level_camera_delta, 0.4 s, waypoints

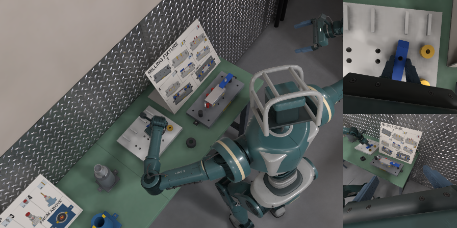R 407 1320 1080, -83 52 19, 10 -21 97, 110. L -281 1686 849, -25 93 29, 75 0 66, 26. Base. Camera 1721, -10 87 48, 99 11 0

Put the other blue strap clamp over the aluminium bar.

R500500500 L500490500500502500489 B500500500
